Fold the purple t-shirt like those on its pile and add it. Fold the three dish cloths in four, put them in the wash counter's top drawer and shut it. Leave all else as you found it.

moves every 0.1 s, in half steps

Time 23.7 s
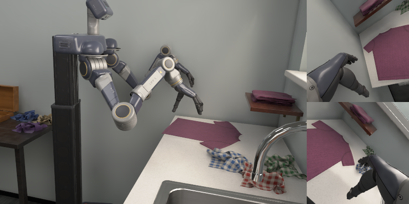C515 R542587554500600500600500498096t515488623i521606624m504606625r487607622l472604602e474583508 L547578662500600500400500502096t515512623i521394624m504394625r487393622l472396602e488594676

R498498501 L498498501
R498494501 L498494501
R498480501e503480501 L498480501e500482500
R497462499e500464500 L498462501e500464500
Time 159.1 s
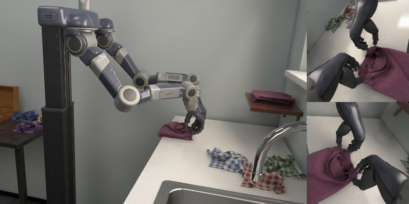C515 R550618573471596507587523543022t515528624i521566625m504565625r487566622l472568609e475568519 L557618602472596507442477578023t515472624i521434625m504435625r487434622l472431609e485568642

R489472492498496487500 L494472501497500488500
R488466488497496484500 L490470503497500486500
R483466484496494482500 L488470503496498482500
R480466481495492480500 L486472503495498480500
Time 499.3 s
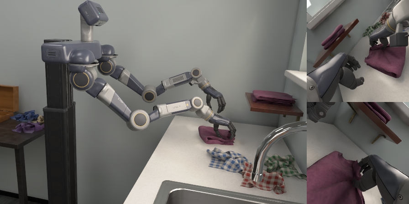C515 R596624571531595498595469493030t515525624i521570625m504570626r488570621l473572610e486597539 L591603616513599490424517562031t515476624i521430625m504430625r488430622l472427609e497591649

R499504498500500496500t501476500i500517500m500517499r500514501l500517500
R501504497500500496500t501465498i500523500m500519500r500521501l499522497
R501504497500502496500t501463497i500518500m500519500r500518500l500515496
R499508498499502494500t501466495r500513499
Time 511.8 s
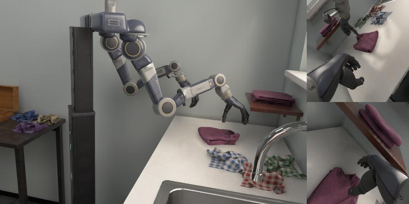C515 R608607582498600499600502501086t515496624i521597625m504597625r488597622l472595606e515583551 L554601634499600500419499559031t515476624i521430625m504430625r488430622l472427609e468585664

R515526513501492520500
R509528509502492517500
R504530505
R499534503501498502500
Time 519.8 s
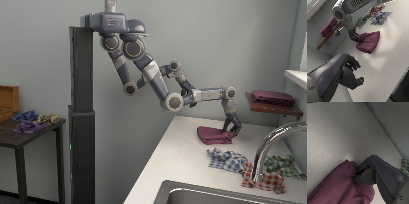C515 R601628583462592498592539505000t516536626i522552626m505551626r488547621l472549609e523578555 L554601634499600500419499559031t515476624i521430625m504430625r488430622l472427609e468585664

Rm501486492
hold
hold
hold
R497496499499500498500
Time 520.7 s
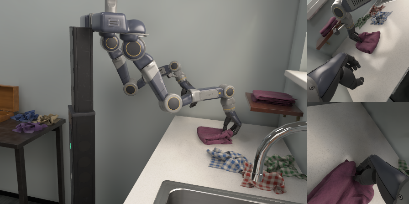C515 R601625583466594498594534505000t516537626i521553626m504551626r488547621l472549609e521579554 L554601634499600500419499559031t515476624i521430625m504430625r488430622l472427609e468585664

R496476500499500489500
R496476500500500491500
R496476500500500491500
R496476502500500491500
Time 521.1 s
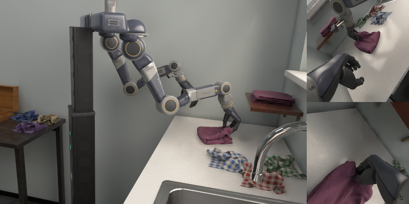C515 R600620583473596498596527505000t516537626i521553626m504551627r488547621l472549609e518581553 L554601633499600500419499559031t515476624i521430625m504430625r488430622l472427609e468585664

R496478502500500491500
R496484500501500493500
R497488499499500494500
hold
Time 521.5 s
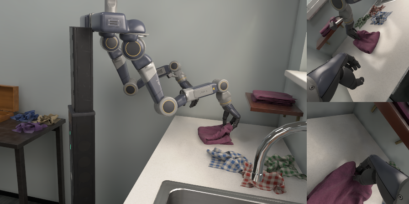C515 R600617583479598498598522505000t516537626i521553626m504551627r488547621l472549609e517583553 L554601634499600500419499559031t515476624i521430625m504430625r488430622l472427609e468585664

hold
hold
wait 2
R497498504
hold
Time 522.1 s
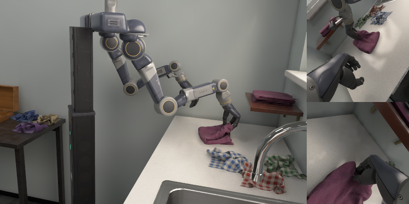C515 R600617584479598498598521505000t516537626i521553626m504551627r488547621l472549609e517583553 L554601633499600500419499559031t515476624i521430625m504430625r488430622l472427609e468585664

hold
hold
R498498501502500499500
hold
R496494500
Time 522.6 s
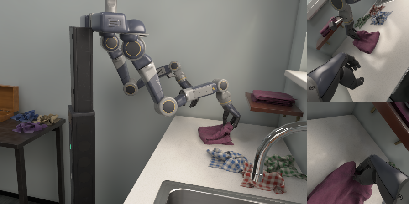C515 R601617584479598499598521505000t516537626i521553626m504551627r488547621l472549609e516583553 L554601634499600500419499559031t515476624i521430625m504430625r488430622l472427609e468585664

R491490500499502498500
R485486501499504494500
R479480503500504491500
R479474502500504491500
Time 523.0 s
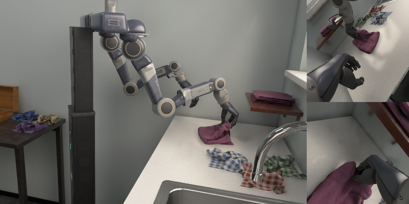C515 R598614584483598499598517503000t516537626i521553626m504551627r488547621l472549609e514584553 L554601634499600500419499559031t515476624i521430625m504430625r488430622l472427609e468585664

R476472501500506491500
R476472501499506489500
R477474502500506491500
R479474502500504491500
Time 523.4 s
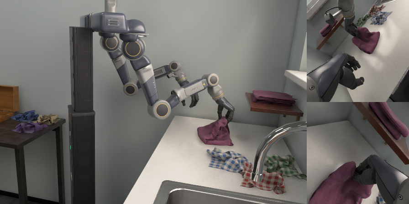C515 R594608584490599500599510498000t515538626i521553626m504551627r488547621l472549609e509587553 L554601634499600500419499559031t515476624i521430625m504430625r488430622l472427609e468585664

R476474501502504490500
R476474501499506489500
R479474502499506489500
R481480503501504493500
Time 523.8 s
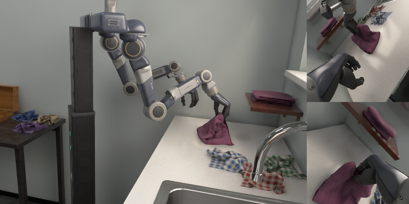C515 R590603584498600500600502495000t515538626i521553626m504551627r488547621l472549609e504589553 L554601634499600500419499559031t515476624i521430625m504430625r488430622l472427609e468585664

R486486503500502496500
R492492502
hold
hold
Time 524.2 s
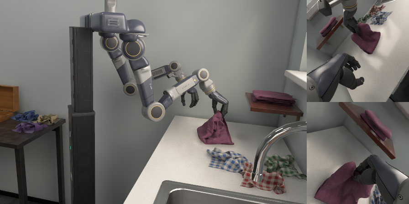C515 R588601585500600500600500494000t515538626i521553626m504551627r488547621l472549609e503589553 L554601634499600500419499559031t515476624i521430625m504430625r488430622l472427609e468585664

R497498499
hold
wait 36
R494498501501502497500 L496498502
R487498502 L497496504500498500500
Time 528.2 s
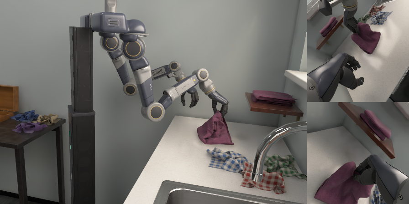C515 R588601585501600501600499493000t515538626i521553626m504551627r488547621l472549609e502589553 L554601634499600500419499559031t515476624i521430625m504430625r488430622l472427609e468585664

R477496502500500496500 L499494507500496500500
R469496504498500492500 L500494509500494500500
R464498504498500492500 L499494512500492500500
R460498504500500491500 L499492512499492498500
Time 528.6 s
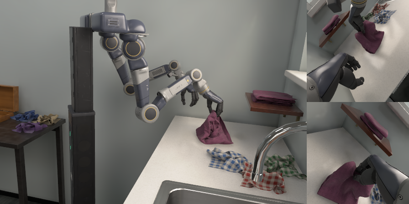C515 R582601585506600500600494493000t515538626i521554627m504551627r488547621l472549609e496591552 L555600636499600500416499555031t515476624i521430625m504430625r488430622l472427609e468585664

R460498504499500489500 L501492511499492498500
R460498504497500490500 L501492511500492500500
R460498504498500492500 L501492511500494500500
R461498506500500491500 L502492513502494499500
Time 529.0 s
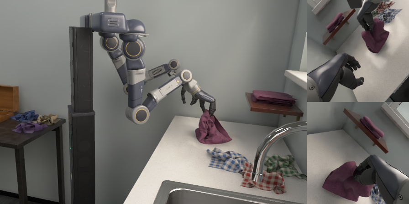C515 R573600586513599499599487493000t515538625i521554627m504551627r488547621l472549609e485593552 L555599638500600500413500550031t515476624i521430625m504430625r488430622l472427609e468585664

R461498506499500489500 L500492513502492499500
R460498504499500489500i498474487 L499492512500492500500
R460496504500502491500 L501492511500492500500
R460498504498502492500 L501492511499492498500
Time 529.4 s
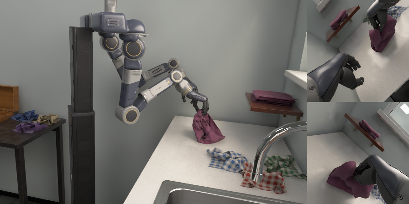C515 R565600587521598499598479492000t515538625i521554627m504551627r488547621l472549609e473593551 L556597641500600500411500545031t515476624i521430625m504430625r488430622l472427609e468585665

R462498505498500492500 L501494511499492498500
R468498502498500492500 L500494509500494500500
R476498501499500494500 L499494507500496500500
R485500501
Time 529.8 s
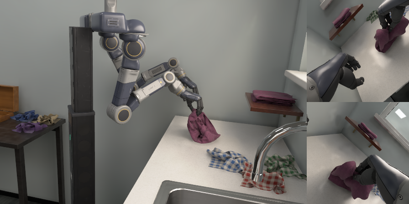C515 R559600588526597498596474493000t515538625i521554627m504551627r488547621l472549609e464592550 L556596643500600500409500541031t515476624i521430625m504430625r488430622l472427609e468585665

R492500502
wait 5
L498498501
hold
hold
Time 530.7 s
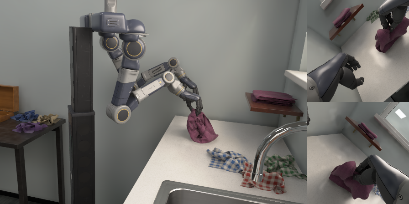C515 R559600588525597498596474493000t515538625i521554627m504551627r488547621l472549609e463592549 L556596643500600500409500541031t515476624i521430625m504430625r488430622l472427609e468585665

L498500501
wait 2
R502498499
R505498497
R512500497502498504500
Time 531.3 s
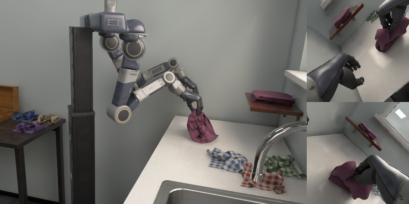C515 R560600588525597498596474493000t515538625i521554627m504551627r488547621l472549609e464592550 L556596643500600500409500541031t515476624i521430625m504430625r488430622l472427609e468585665

R521500497501498506500
R529498495500498509500
R533498495501498511500
R538500495501496511500
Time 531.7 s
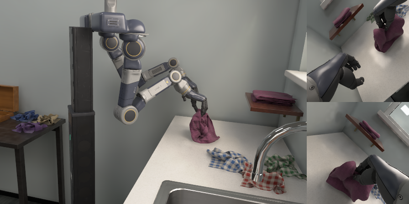C515 R566600587519598499598481494000t515538625i521554627m504551627r488547621l472549609e473593551 L556596643500600500409500541031t515476624i521430625m504430625r488430622l472427609e468585665

R538500495501496511500
R537500493501498511500
R538502495502498513500
R536502496502496513500
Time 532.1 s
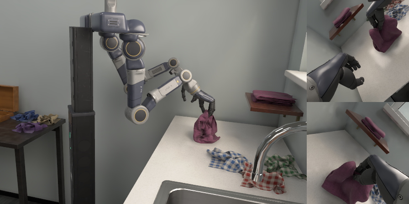C515 R574601586510599500599490496000t515538626i521554626m504551627r488547621l472549609e485593552 L556596643500600500409500541031t515476624i521430625m504430625r488430622l472427609e468585665

R536502496501496511500
R535506494500496513500
R535512494500496513500e551484495
R534518497500498513500
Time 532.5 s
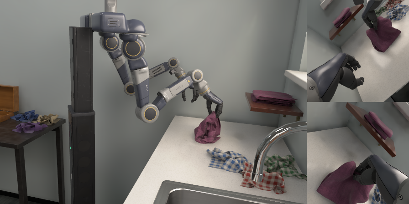C515 R582603585500600500600500500000t516538626i521553626m504551627r488547621l472549609e497591552 L556596643500600500409500541031t515476624i521430625m504430625r488430622l472427609e468584665

R534522497500498513500
R532526498500496513500
R530528498500496513500
R526528498500496513500
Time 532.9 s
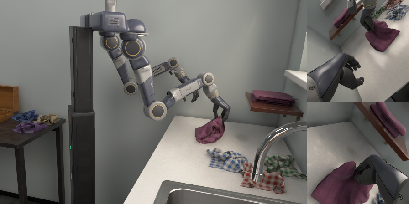C515 R590609584489599500599511502000t516538625i521553626m504551627r488547621l472549609e506588552 L556596643500600500409500541031t515476624i521430625m504430625r488430622l472427609e468584665

R520528499500498513500
R515530499500498513500
R513532498501498515500
R511534499501498515500
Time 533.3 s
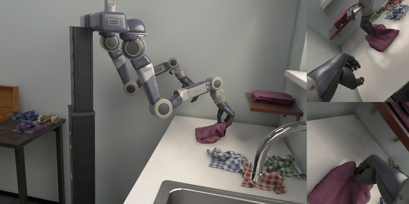C515 R593616584477597500597523504000t516538625i521553626m504551627r488547621l472549609e512585552 L556596643500600500409500541031t515476624i521430625m504430625r488430622l472427609e468584665

R509532500500498513500
R504528500499498512500
R502522499498500510500
R500514500501500506500
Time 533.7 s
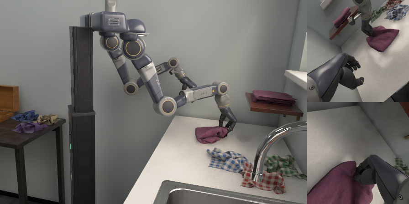C515 R595622584468595499595532505000t516539625i521553626m504551627r488547621l472549609e516582553 L556596643500600500409500541031t515476624i521430625m504430625r488430622l472427609e468584665

R498508501
R498504501500500500500
R496500502498500501500
hold
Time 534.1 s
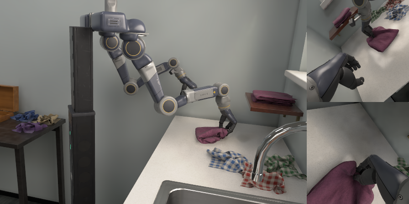C515 R595623584466594499594534505000t516539625i521553626m504551627r488547621l472549609e517582553 L556596643500600500409500541031t515476624i521430625m504430625r488430622l472427609e468584665

hold
hold
Rt504538479i498479490m501489493r499503501l499503500
R497498499501500497500t501515493i500498497m500505498r499513502l497511502
R499498498500500496500t499484499i500517500m499522499r498531502l498524502
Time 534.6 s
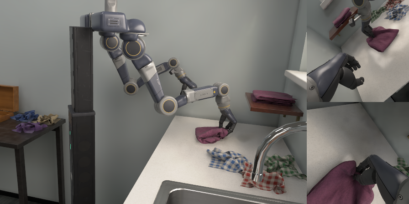C515 R595623584467594499594533505000t516540625i522555626m505554626r487552622l471553610e516582553 L556596643500600500409500541031t515476624i521430625m504430625r488430622l472427609e468584665

R500498500500500496500t499474500i499525499m499526499r499529500l501528500
R498496501500500496500t499469500i499525499m500521499r501519498
R498496501501500493500t500484500i500513499l502508498
R500496500501500493500t500495500m500503500l501504499
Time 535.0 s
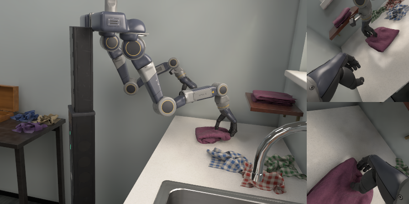C515 R595623584471596499595529505053t515512624i521581625m504580625r487580622l472580610e515583553 L556596643500600500409500541031t515476624i521430625m504430625r488430622l472427609e468584665

R500496500499500494500t500501500
R500496500499500494500i500499500
R500498500501500493500
R500496500501500493500
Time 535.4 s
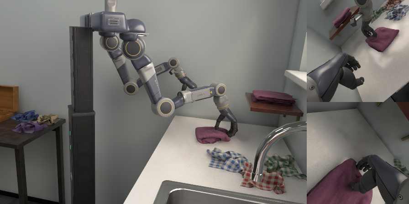C515 R596623584475597499597525505052t515513624i521580625m504581625r487581622l472582610e513584553 L556596643500600500409500541031t515476624i521430625m504430625r488430622l472427609e468584665

R500496500499500494500
R500496500499500494500
R500496500500500496500
R500496500500500496500
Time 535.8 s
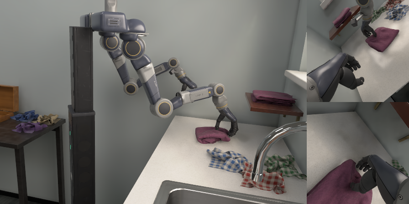C515 R597622584480598499598520505052t515513624i521580625m504581625r487581622l472582610e512585553 L556596643500600500409500541031t515476624i521430625m504430625r488430622l472427609e468584665

R500498500502500495500
R497498499500500496500
hold
hold
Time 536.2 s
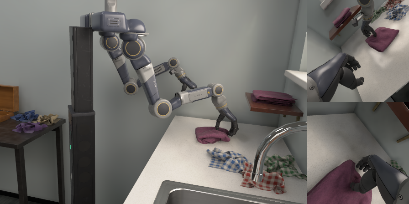C515 R597622584482598499598518505052t515513624i521580625m504581625r487581622l472582610e510585552 L556596643500600500409500541031t515476624i521430625m504430625r488430622l472427609e468584665

hold
R504494503500500496500
R508486503500500491500
R512478503502500486500
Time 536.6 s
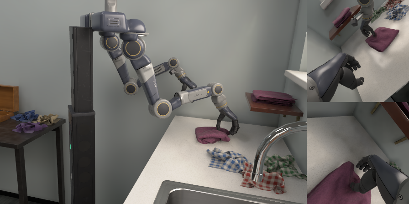C515 R599620585487599499599513505052t515513624i521580625m504581625r487581622l472582610e510585553 L556596643500600500409500541031t515476624i521430625m504430625r488430622l472427609e468584665

R519470502501500479500
R513466500501498479500
R504464500502496481500
R497464495501494484500
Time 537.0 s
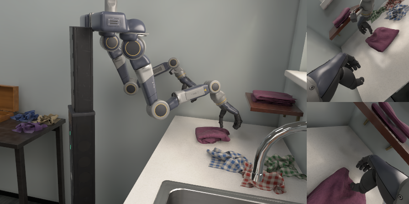C515 R602613585501600500600499507052t515513624i521580625m504581625r487581622l472582610e508587552 L556596643500600500409500541031t515476624i521430625m504430625r488430622l472427609e468584665

R493464490501494488500
R490466485501494493500
R489466477501492493500
R484468472501492493500
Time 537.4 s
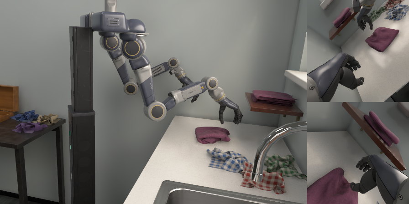C515 R601606581508600501599492513052t515513624i521580625m504581625r487581622l472582610e504588551 L556596643500600500409500541031t515476624i521430625m504430625r488430622l472427609e468584665

R480468468501492493500
R475468463501492493500
R473472462501492493500
R477480471502494495500
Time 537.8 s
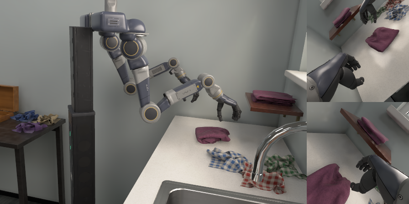C515 R596600573513599503597486518052t515513624i521580625m504581625r487581622l472582610e499590549 L556596643500600500409500541031t515476624i521430625m504430625r488430622l472427609e468584665

R485488483
R492494493499498498500
hold
hold
hold
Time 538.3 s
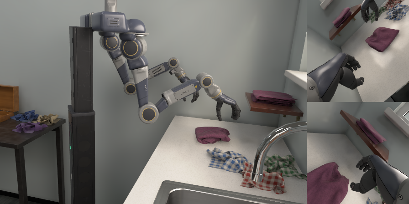C515 R595599571514599503597485519052t515513624i521580625m504581625r487581622l472582610e497590549 L556596643500600500409500541031t515476624i521430625m504430625r488430622l472427609e468584665

Rt505502501i500504500
Rt529516499i501516499m500512502r500505501l500501499
Rt549539487i503544488m500538499r499517500l497509498
Rt548559469i505552477m500558487r497539494l493521492
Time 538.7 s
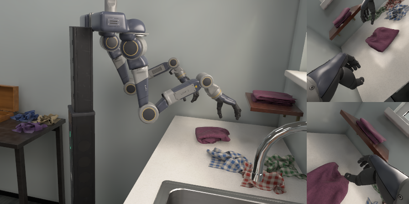C515 R595599571514599503597485519057t556538619i523612620m504608627r487593622l471588608e497590549 L556596643500600500409500541031t515476624i521430625m504430625r488430622l472427609e468584665

Rt519567456i504540476m500554477r496552480l490530485
Rt490555461m500532479r496542477l492526483
R497498499t485531478i501508492m500513488l495516487
Rt490512491i501504496m500505494r499509492l498507493
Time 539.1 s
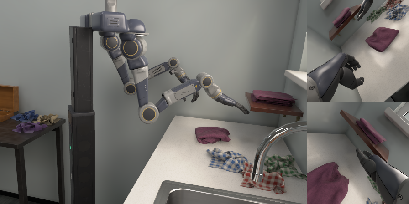C515 R595599571514599503597485519030t560602575i526642598m504651604r482643600l461618590e497590549 L556596643500600500409500541031t515476624i521430625m504430625r488430622l472427609e468584665

Rt494503499l498505494
R496498500l499504496 Lt500508500i500492500m500493500r500492500l500493500
R495500498
R490500494501502502500 Lm500494500l500494500
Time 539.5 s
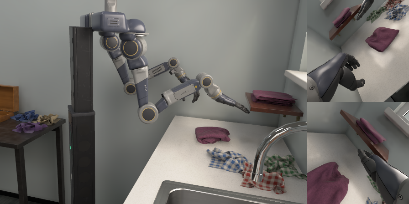C515 R595599571514599503597485519030t555603575i527644597m504653602r482645598l460623585e496590549 L556596643500600500409500541045t515483624i521423625m504424625r488423622l472421609e468584665

R483500488503502501500
R477502485 L499498498
R471502481503502501500
R465502475505502502500 L499498498
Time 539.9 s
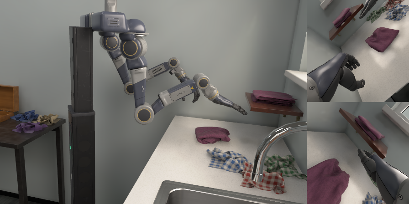C515 R590599567514599505597486517030t555603575i527644597m504653602r482645598l460623585e492591549 L557596643500600500409500541047t515484624i521422625m504422625r488422622l472420609e468584665

R459504471505502502500 L500500500499500498500
R455504467505502502500 L502500499
R451504464507502501500 L501498497
R448504461507504501500 L500498496501500497500
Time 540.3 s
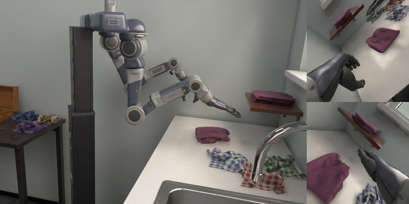C515 R580601560513599510598486515030t555603575i527644597m504653602r482645598l460623585e483593551 L557596642501600499409501541047t515484624i521422625m504422625r488422622l472420609e468584665

R446504462508504503500 L500498496
R448502467510504502500 L500500496499500498500
R455502475510504502500 L503500496
R462500485513506505500 L502500495498498496500
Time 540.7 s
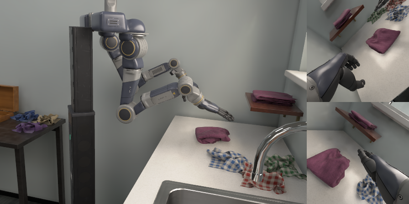C515 R570601553512598517598486511030t555603575i527644597m504653602r482645598l460623585e473593555 L558596641502600499409503541047t515484624i521422625m504422625r488422622l472420609e468584664

R470498493521510506500 L504498494
R475498499528512506500 L501500493
R476494501529512506500 L501500493499500498500
R479492502530514507500 L500500491498498496500
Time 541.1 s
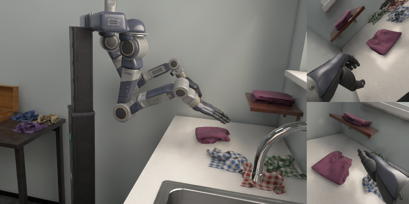C515 R564600554510593535599489499030t555603575i527644597m504653602r482645598l460623585e470592557 L559596639504600498408505540047t515484624i521422625m504422625r488422622l472420609e468584664

R480490501532514507500 L500500491
R482488500531514505500 L500502491499500498500
R480488501529514506500 L499502489499500498500
R482486500530514507500 L499502489498498496500
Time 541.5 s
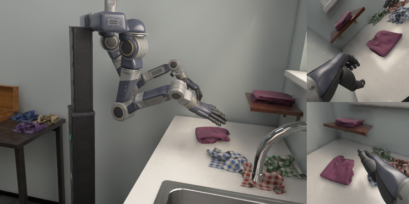C515 R561598554511583555599496487030t555603575i527644597m504653602r482645598l460623585e468592559 L560597637506600498408506539047t515484624i521422625m504422625r488422622l472420609e467585663

R484484499532512507500 L501502488
R485486501531512505500 L500502487
R487486500529514506500 L500502487499498498500
R487486500530514507500 L500502487498498496500
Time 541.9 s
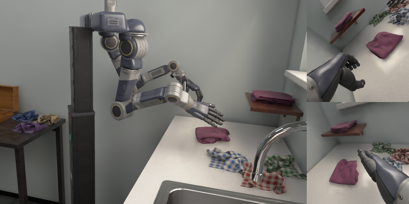C515 R558594555514569571597505477030t555603575i527644597m504653602r482645598l460623585e467592561 L560598634507600497408508538047t515484624i521422625m504422625r488422622l472420609e467585662

R488488499529514506500 L500504487
R488490499529514506500 L499504485500500496500
R488490499531514505500 L501504484500498496500
R488490499531514505500 L501504484
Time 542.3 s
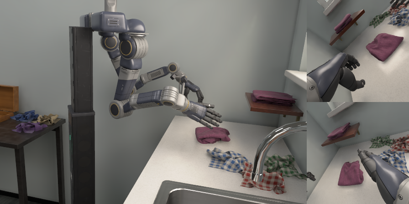C515 R556591555520551584594515469030t555603575i527644597m504653602r482645598l460623585e465591563 L561599631510599497408510537047t515484624i521422625m504422625r488422622l472420609e466586661

R490492498531514505500e494496519 L500504482498498496500
R489492496529514506500 L501504479
R488490495529514504500 L500506478498498496500
R488490495530516503500 L501506475498498496500
